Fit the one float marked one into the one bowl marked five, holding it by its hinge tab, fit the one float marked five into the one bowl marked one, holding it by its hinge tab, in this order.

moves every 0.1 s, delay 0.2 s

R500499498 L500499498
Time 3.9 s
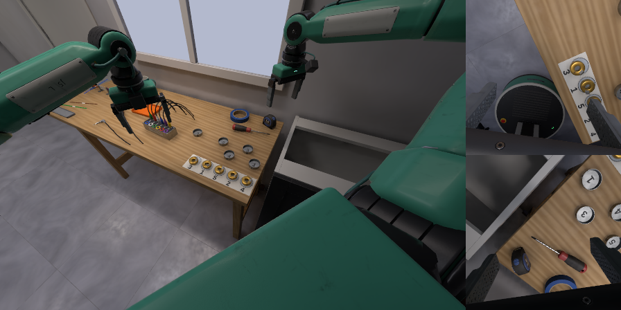C548 R547577385500600500412500453110e615506323 L434581353500600500588500547110e379545280

hold
R502498499
R506498499500501500500
R510498498 L499499499
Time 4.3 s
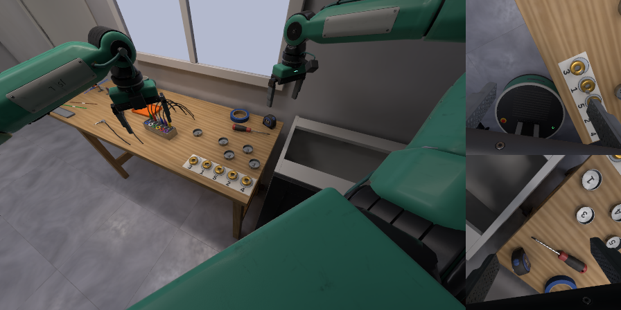C548 R547577385500600500412500453110e615506323 L435581353500600500588500547110e379545280

R514498498501501500500
R517498498501502501500e510505493
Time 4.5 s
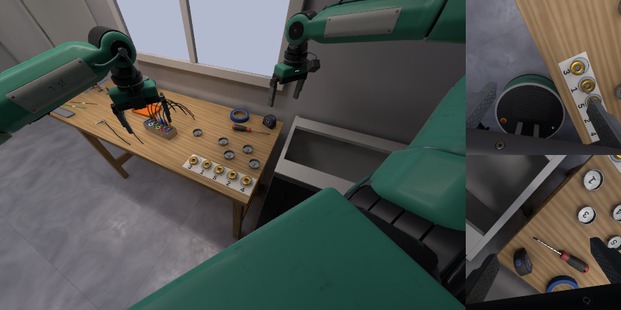C548 R549577385500600500411500454110e616507322 L435581353500600500588500547110e379545280

R520499497e512506491
R523500496500502501500e514509491
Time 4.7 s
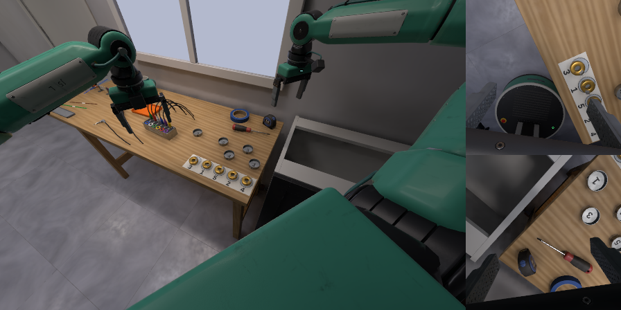C548 R553577385500600500411500454110e618508321 L434581353500600500588500547110e379545280

R524501496500503501500
R525503495500503501500
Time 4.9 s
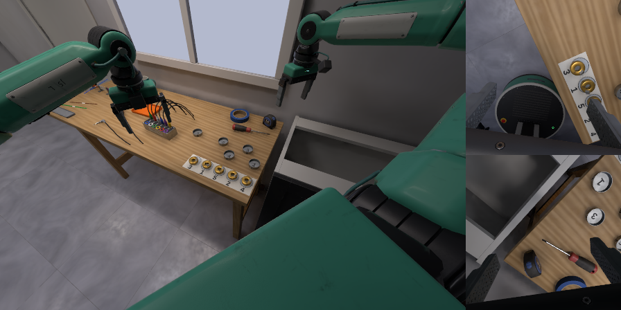C548 R557577385499600500410499456110e622510319 L434581353500600500588500547110e379545280

R525506493499502501500
R524508492499501502500e516519490
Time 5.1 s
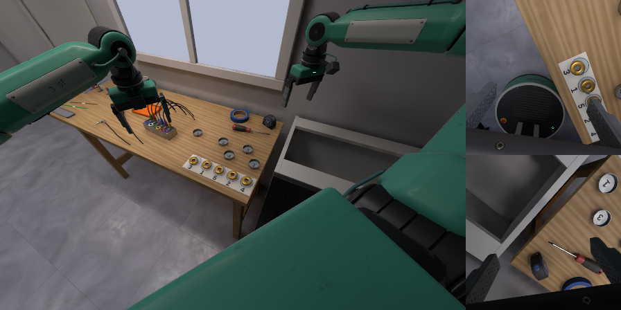C548 R563578384497600501409498458110e626513316 L434581353500600500588500547110e379545280

R521510492499501502500e515521491
R518512491498500502500
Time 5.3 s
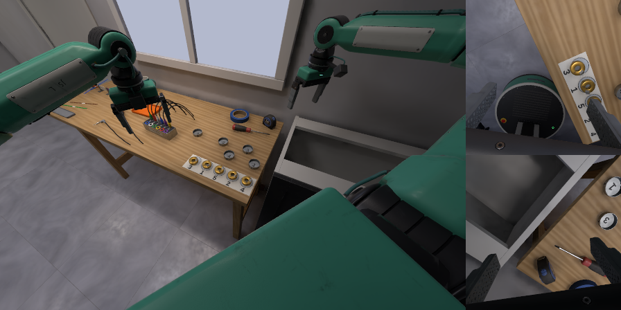C548 R568579383496600500409496459110e630518313 L434581353500600500588500547110e379545280

R514515491498499503500e513529495
R510517491498498503500e512533497
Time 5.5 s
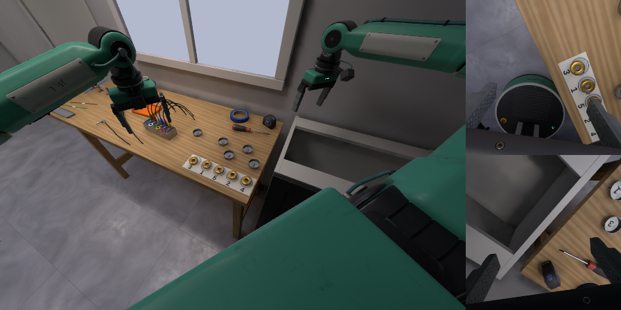C548 R572582381494600499409494459110e634523311 L434581353500600500588500547110e379545280

R505519491497497503500e509535501
R499519491497495503500e505535505
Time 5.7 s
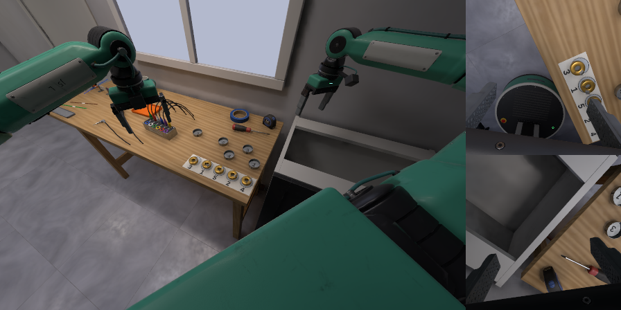C548 R575586380491600497410491458110e637529309 L434581353500600500588500547110e379545280

R493520492498494503500e503539507
R487519493498493503500e500540510
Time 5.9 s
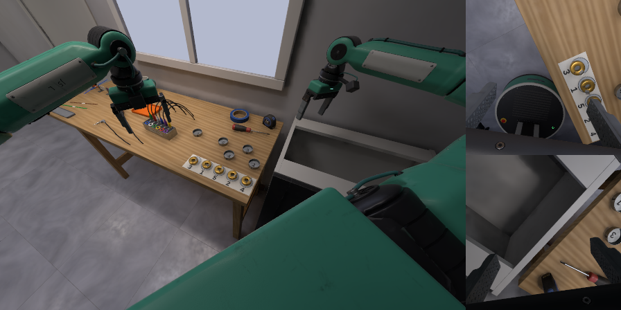C548 R576590378489599495411487456110e639536308 L434581353500600500588500547110e379545280

R482517494498492503500e495540515
R478515495499490502500e493540517
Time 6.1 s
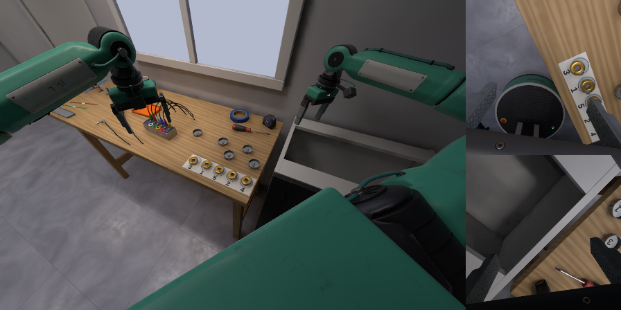C548 R574594377487599493414485452110e641544309 L434581353500600500588500547110e379545280

R474512496500489502500e489537520
R471509497500489501500e485531523
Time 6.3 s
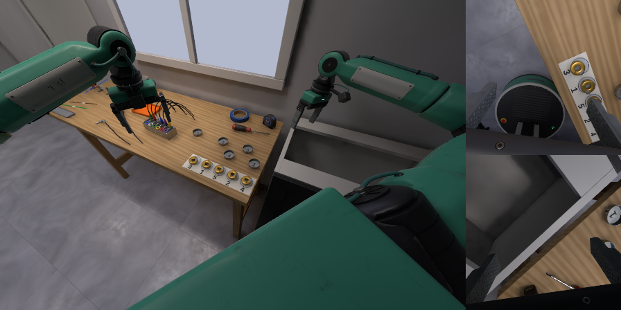C548 R569598376485598490417482447110e640551312 L434581353500600500588500547110e379545280

R468506498501488500500e482527524
R465503498502487500500e479523526
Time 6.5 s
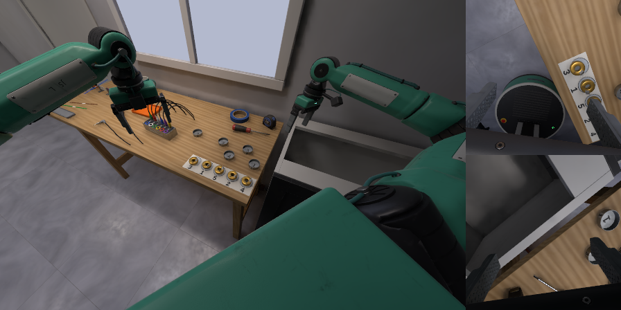C548 R564602376485598489422481440110e638559315 L434581353500600500588500547110e379545280

R466501498502488500500e478517525
R468498499502488499500e477512525
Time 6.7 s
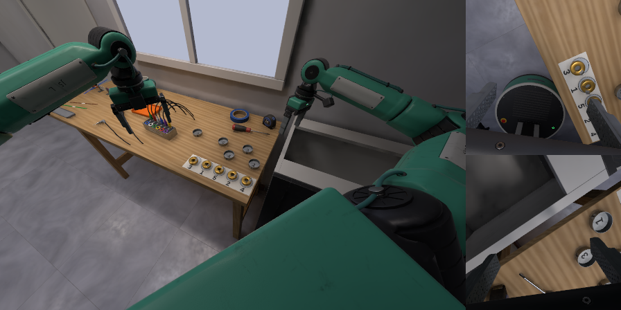C548 R556602376486598488428482433110e634564320 L434581353500600500588500547110e379545280

R469496499503488498500e477508524
R471494498504489498500e476506523
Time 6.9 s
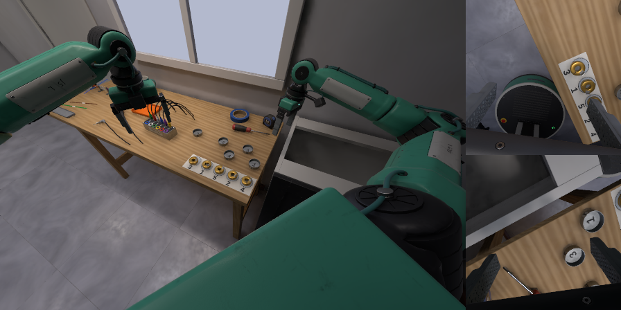C548 R550602376487599489435483426110e630568325 L434581353500600500588500547110e379545280

R472492498504490498500e478503521
R475491498504490497500e478500520
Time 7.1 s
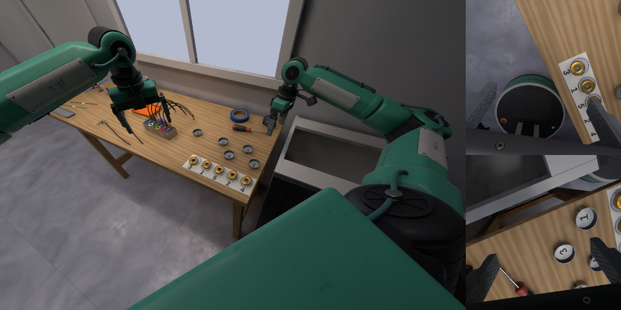C548 R543602376490599490442486420110e625569331 L434581353500600500588500547110e379545280

R477490498504490497500e480497518
R480491498504492497500e481496516
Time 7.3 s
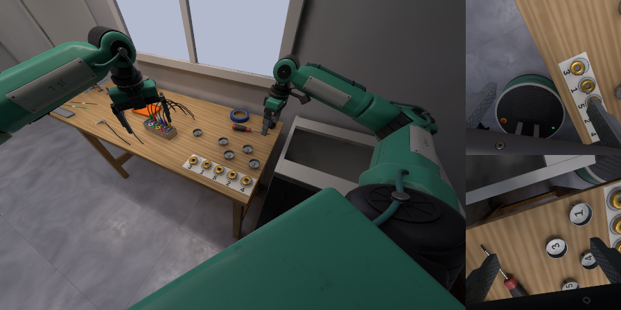C548 R537600376493599492447490416110e621570335 L434581353500600500588500547110e379545280

R483492498504494498500e483497513
R485492498503494498500e486496511
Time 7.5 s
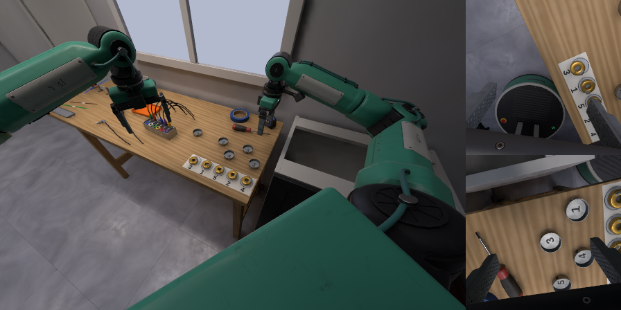C548 R533598376496600495454493412110e616569339 L434581353500600500588500547110e379545280

R489493499502495498500e489495509
R492494499502497498500
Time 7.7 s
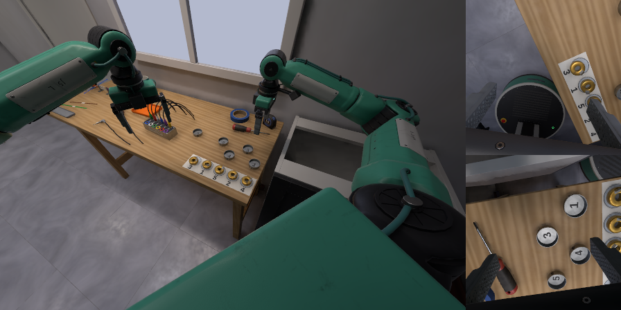C548 R529597376498600497458497410110e613568341 L434581353500600500588500547110e379545280

R494496498502498499500
hold
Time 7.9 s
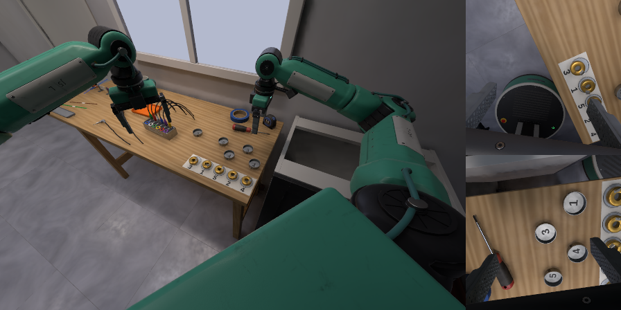C548 R527595376499600499461499408110e611567343 L434581353500600500588500547110e379545280

R499498499
hold
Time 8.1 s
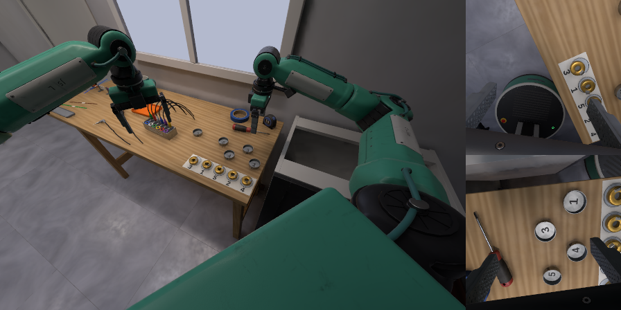C548 R526595376500600500462500408110e610566344 L434581353500600500588500547110e380545280

hold
hold
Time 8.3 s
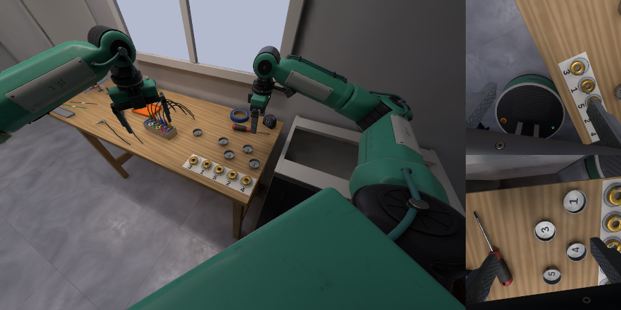C548 R526595376500600500462500408110e609566344 L434581353500600500588500547110e379545280

hold
R499498498
R499498497
hold
R500498498
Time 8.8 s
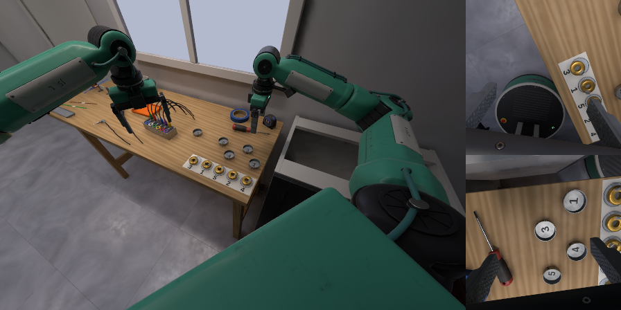C548 R526595376500600500462500408110e609566345 L434581353500600500588500547110e379545280

hold
hold
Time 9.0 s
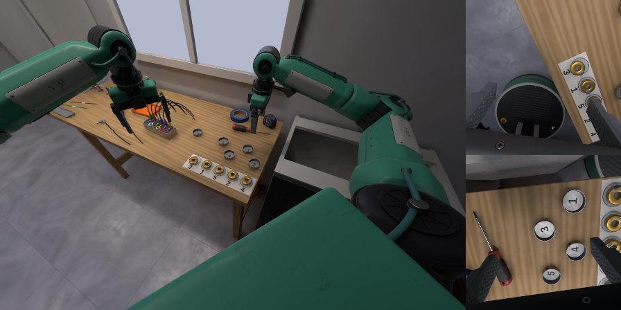C548 R526594375500600500462500408110e609566345 L434581353500600500588500547110e379545280

R494500496500497500460
R487502493500493500460
R478504489500489500460
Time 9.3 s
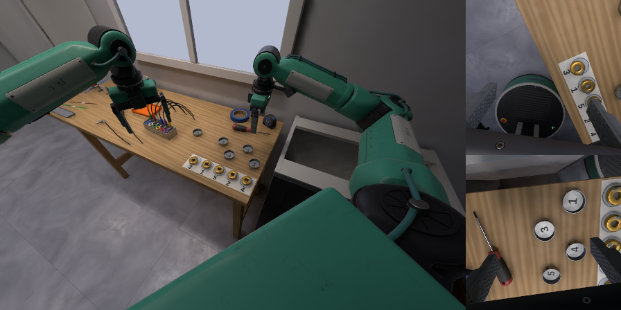C548 R526594375500600500462500408110e609566344 L434581353500600500588500547110e379545280

R470506485500485500460
R463509481500481500463e473499515
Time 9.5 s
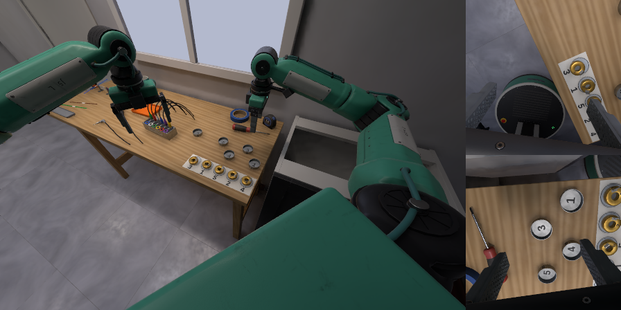C548 R523595374500600500466500406076e607567346 L434581353500600500588500547110e379545280

R459512480500478500500e469497516
R457514479500477500500e465503516
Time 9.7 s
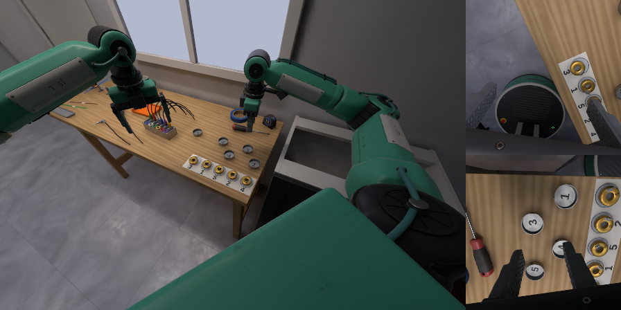C548 R517596371500600500477500403036e603568348 L434581353500600500588500547110e379545280

R457516479500477500500
R458518480500477501500
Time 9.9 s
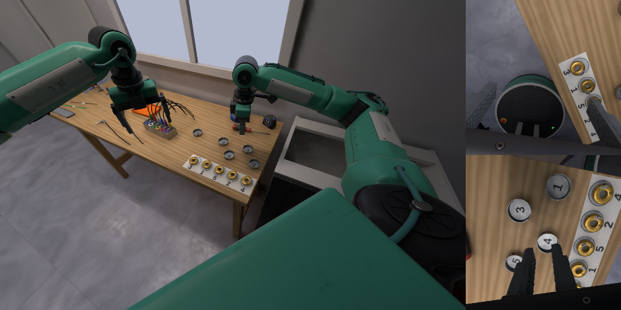C548 R508600367500600500494500400020e597568352 L434581353500600500588500547110e379545280

R460521480500477501500
R462522481500478500500
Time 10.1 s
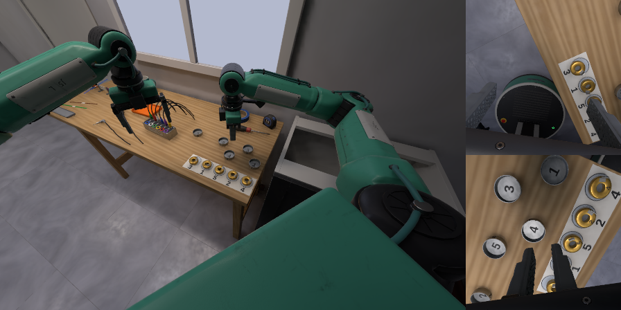C548 R499603363501600500511499401020e588569355 L435581353500600500588500547110e380545280

R465523482501479500500 L500499498
R472523485501482501500
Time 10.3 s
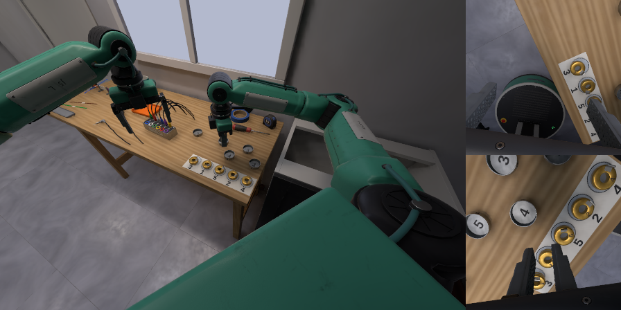C548 R490608359500600499529499404020e581572357 L435581353500600500588500547110e380545280

R479521489500485501500
R488516493500489500500
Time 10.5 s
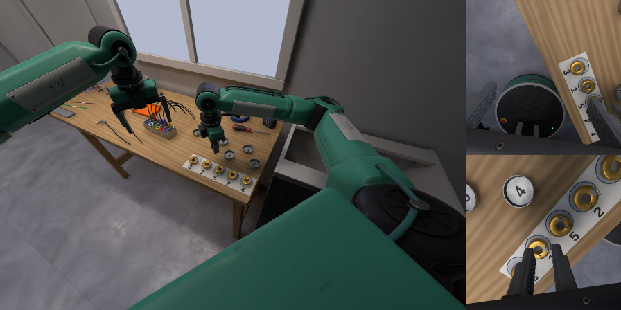C548 R482613356501600500544499410020e573575359 L435581353500600500588500547110e380545280

R494512496500493500500
R498507498500496501500
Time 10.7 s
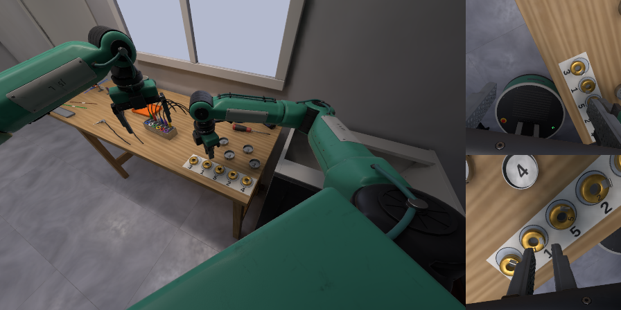C548 R477618353500600500554500416020e569578359 L435581353500600500588500547110e380545280

R499503499
R500501499
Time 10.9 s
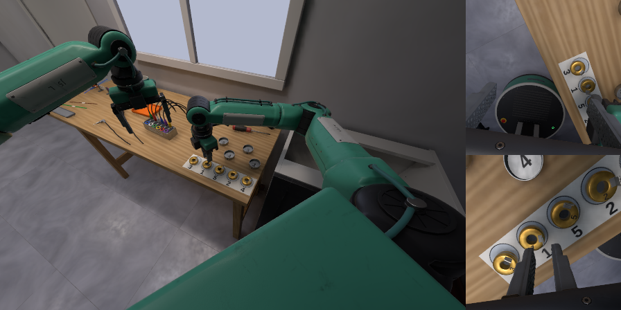C548 R476621353501600500559499419020e567579359 L435581353500600500588500547110e380545280

hold
hold
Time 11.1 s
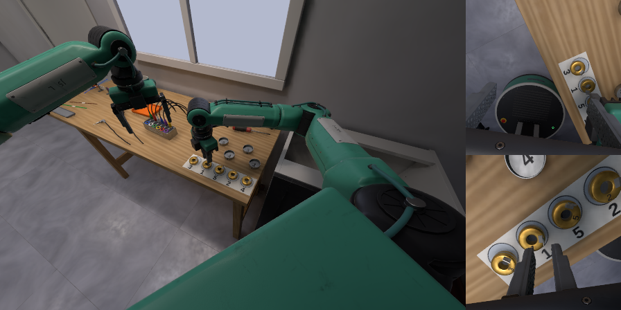C548 R476622353500600500560500420020e567580359 L435581353500600500588500547110e380545280

hold
R500502499
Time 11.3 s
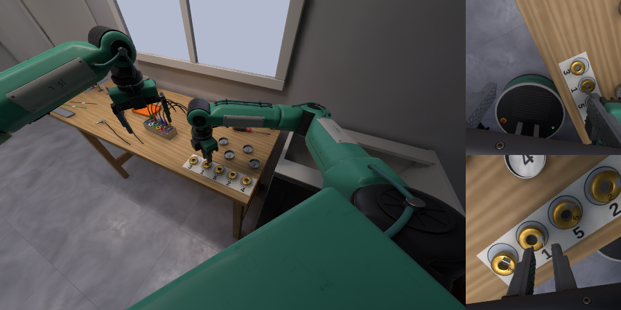C548 R476622353500600500560500420020e568580359 L435581353500600500588500547110e380545280

R500505498500502500500
R499510498500503500500
R499513498501504500500
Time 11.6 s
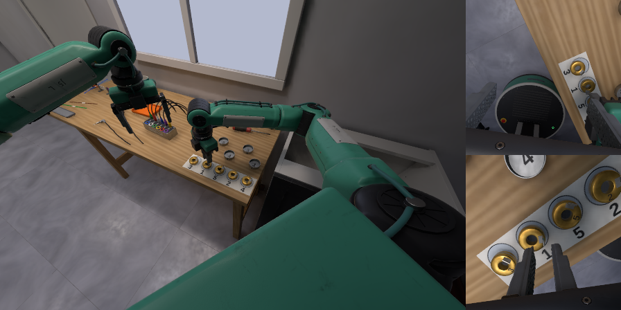C548 R476623353500600500560500420020e568580359 L435581353500600500588500547110e380545280

R499514499
R500513499500502500500
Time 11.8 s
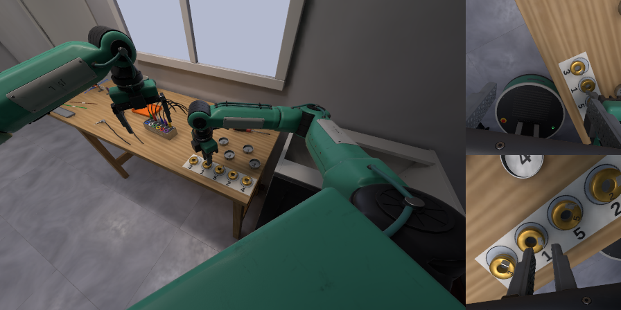C548 R475625353500600500558500419020e568581358 L435581353500600500588500547110e380545280

R500511498
R500507498
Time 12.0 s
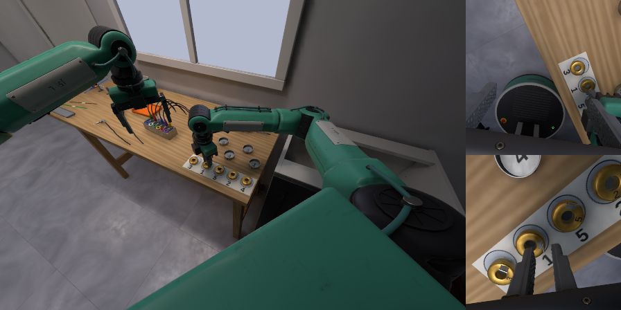C548 R475628353500600500556500417020e568583358 L435581353500600500588500547110e380545280

R500503499e499497501
Re499497501
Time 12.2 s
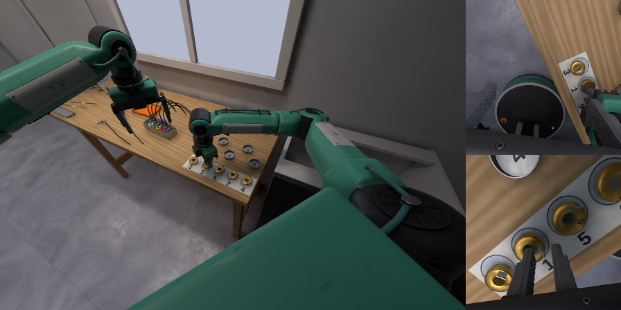C548 R475631352500600500555500417020e568584357 L435581353500600500588500547110e380545280

hold
R500499499500500500480
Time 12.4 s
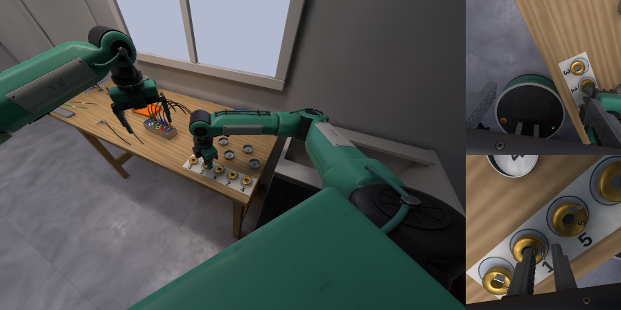C548 R475632352500600500555500417020e568584357 L435581353500600500588500547110e380545280

R500499499
hold
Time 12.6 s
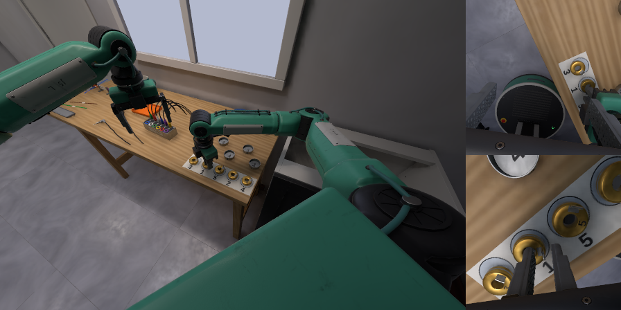C548 R475632352500600500555500417020e568584358 L435581353500600500588500547110e380545280

hold
hold
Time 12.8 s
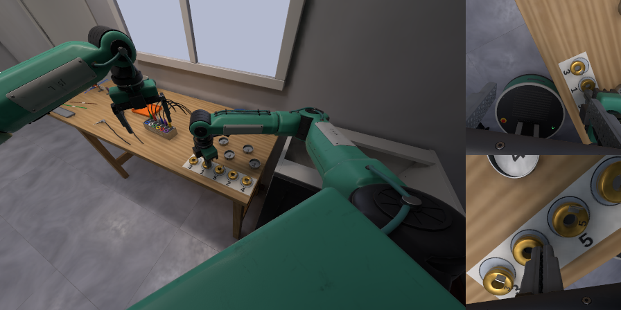C548 R475632353500600500555500417001e568584358 L435581353500600500588500547110e380545280

R500497499
R500493499
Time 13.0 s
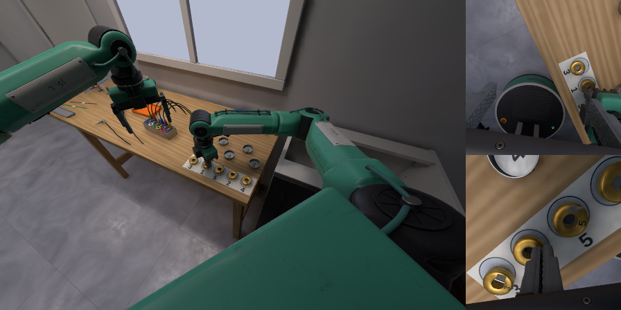C548 R475632353500600500555500417001e568584358 L435581353500600500588500547110e380545280

R500487499
R500483499
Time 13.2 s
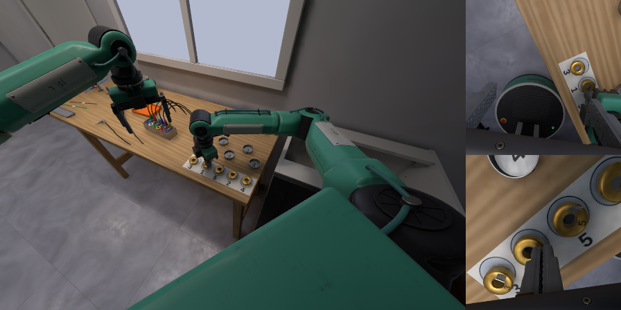C548 R475631353500600500555500417001e568583358 L435581353500600500588500547110e380545280

R499480499
R499480499
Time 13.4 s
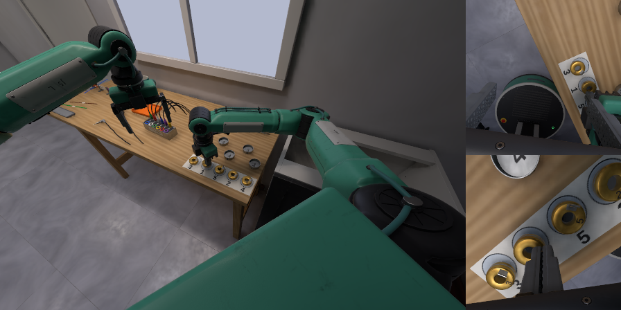C548 R475628352500600500555500417001e568582358 L435581353500600500588500547110e380545280

R500485498
R500490499
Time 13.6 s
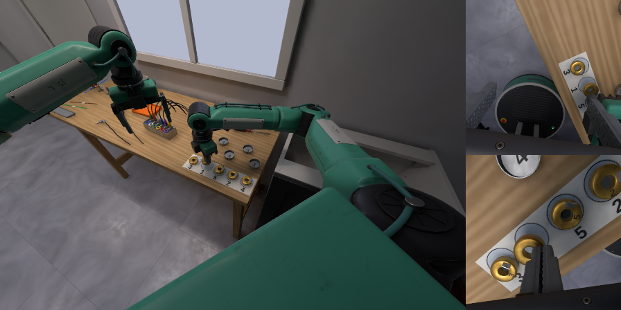C548 R475624353500600500555500417001e567581358 L435581353500600500588500547110e380545280

hold
hold
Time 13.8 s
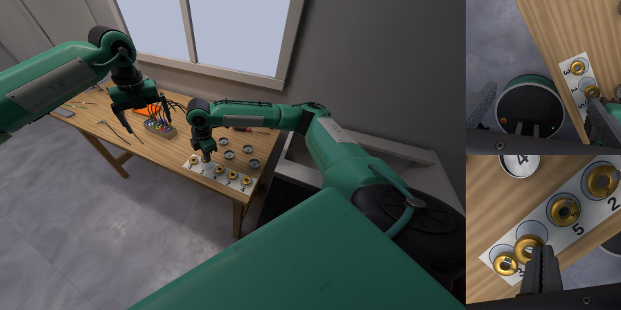C548 R475621352500600500555500417001e567579359 L435581353500600500588500547110e380545280

hold
R502499504
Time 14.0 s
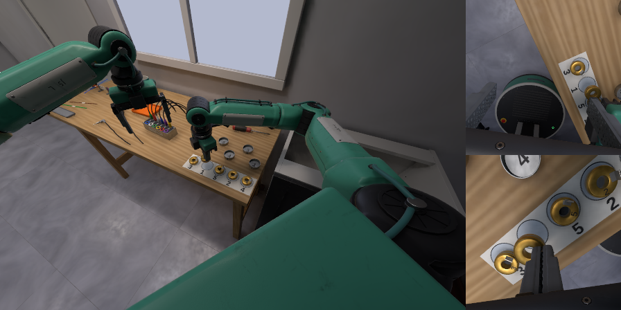C548 R475621353500600500555500417001e567579359 L435581353500600500588500547110e380545280

R506499510
R510499520
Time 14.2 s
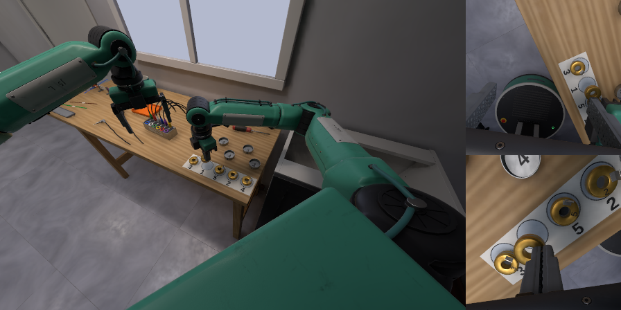C548 R475621353500600500555500417001e567579359 L435581353500600500588500547110e380545280

R514498528
R518497536
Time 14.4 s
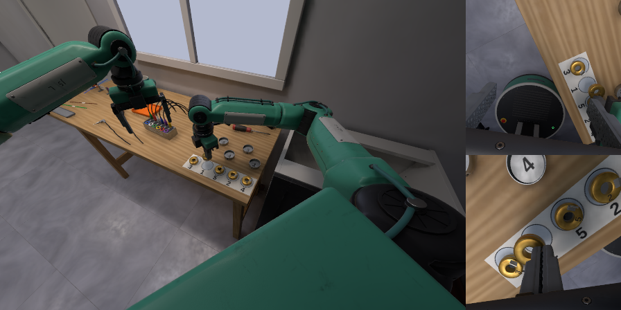C548 R477621356500600500555500417001e568579359 L435581353500600500588500547110e380545280

R520497541
R520498542
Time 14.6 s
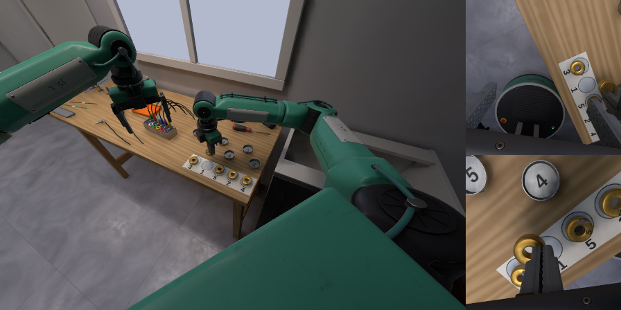C548 R480620363500600500555500417001e571578358 L435581353500600500588500547110e380545280

R519499540
R516501534
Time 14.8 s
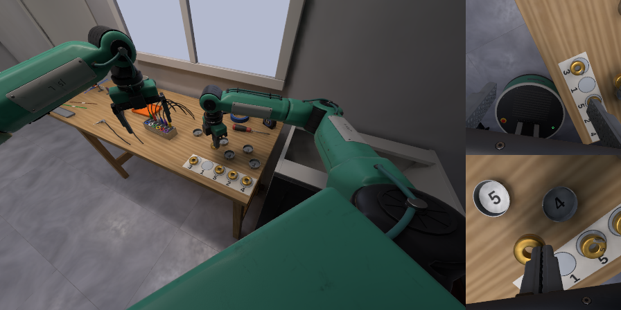C548 R485620372500600499555499417001e575577358 L435581353500600500588500547110e380545280

R513504527
R509506516e501498500
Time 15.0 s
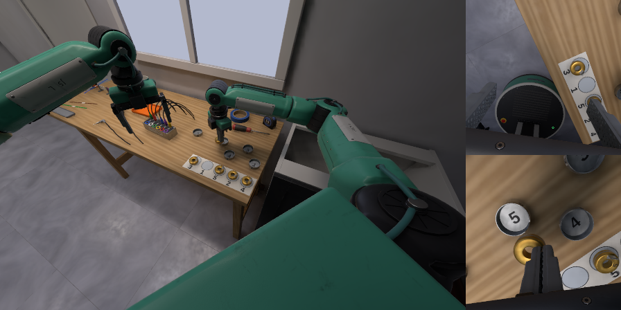C548 R489620381500600499555499417001e578576357 L435581353500600500588500547110e380545280

R505507508
R501505503
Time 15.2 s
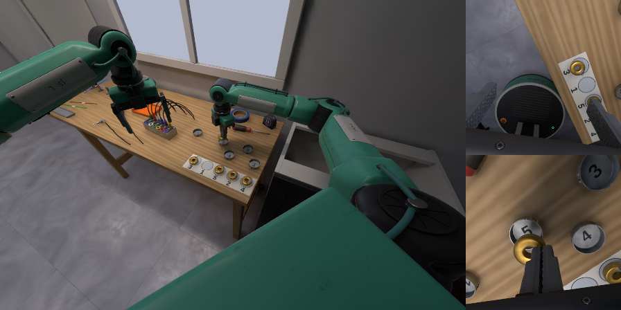C548 R491621387500600499555499417001e579576357 L435581353500600500588500547110e380545280

R500503500
R500501499
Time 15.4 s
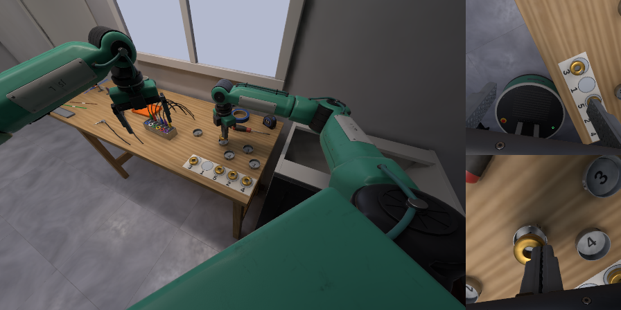C548 R492623388500600500555500417001e580575357 L435581353500600500588500547110e380545280

hold
hold
